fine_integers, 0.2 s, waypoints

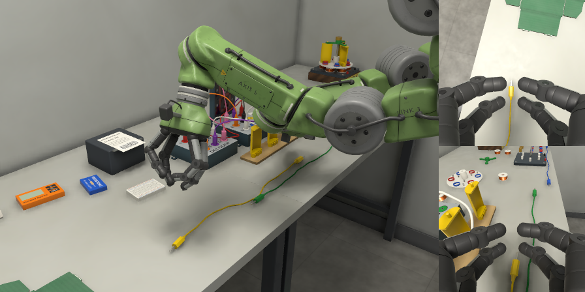R 408 -123 101, 11 -87 -48, -99 -13 0, 11, tips 18 -14 131, 18 14 130, -18 17 147, -18 -16 147. L 432 374 157, -6 46 -88, 99 13 0, 12, tips 18 14 131, 18 -14 130, -18 -16 146, -18 16 147. Base. Camera -45 869 560, 54 -72 -43, -80 -60 0
40752,-12340,10074,16847,-14848,9993,1148,1842,-1358,13094,1842,1390,13029,-1842,1660,14675,-1842,-1601,14678,43246,37390,15710,-18104,-20596,-4481,1167,1843,1377,13076,1842,-1390,13021,-1842,-1604,14646,-1842,1604,14658,0,0,0

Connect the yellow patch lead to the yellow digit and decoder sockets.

40463,-10616,6433,16865,-14856,9983,1158,1842,-1415,13063,1842,1355,13060,-1842,1700,14681,-1842,-1633,14689,43348,37393,15704,-18088,-20562,-4518,1271,1842,1441,13005,1842,-1412,13034,-1842,-1634,14656,-1842,1603,14654,36,4,1
